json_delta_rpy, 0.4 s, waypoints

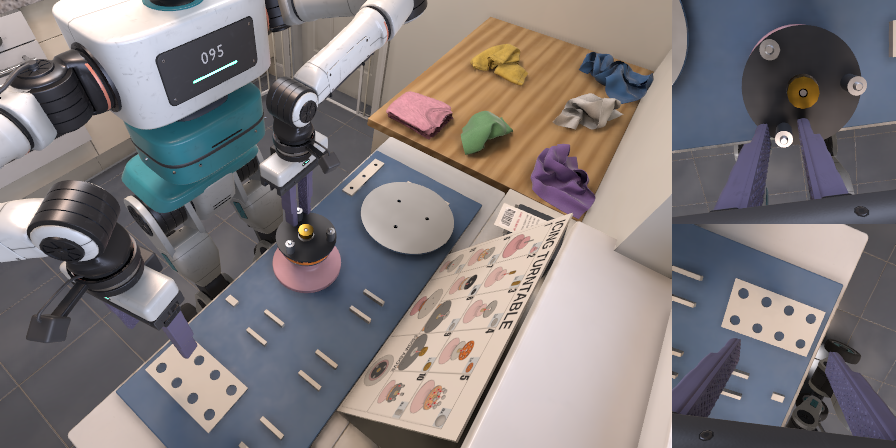R 404 -349 185, 0 0 -100, -96 -26 0, 90. L 362 -18 131, 0 0 -100, 6 -100 0, 30. Base. Camera 735 -376 746, -38 49 -78, 76 65 4

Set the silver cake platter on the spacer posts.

{"right": {"position": {"x": 2.0, "y": 13.7, "z": 15.9}, "rotation": {"roll": 0.5, "pitch": -0.1, "yaw": -0.5}}, "left": {"position": {"x": 9.4, "y": 21.7, "z": 42.2}, "rotation": {"roll": -0.4, "pitch": 0.5, "yaw": 4.5}, "grip": 0.54}}
